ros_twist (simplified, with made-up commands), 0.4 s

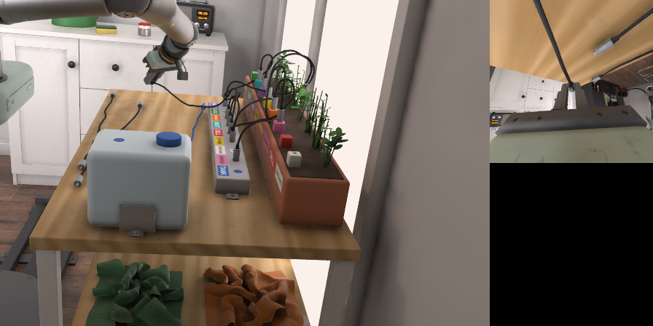R 432 346 68, -43 52 -74, -76 -65 -2, 13. Base. Camera 540 -1276 470, 12 92 -37, 99 -9 10

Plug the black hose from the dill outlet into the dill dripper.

twist: {linear: {x: 0.066, y: -0.210, z: 0.074}, angular: {x: -0.24, y: -0.38, z: 0.13}}
gripper: {position: 0.000}
cmd_vel: {linear: {x: 0.000, y: 0.000}, angular: {z: 0.000}}
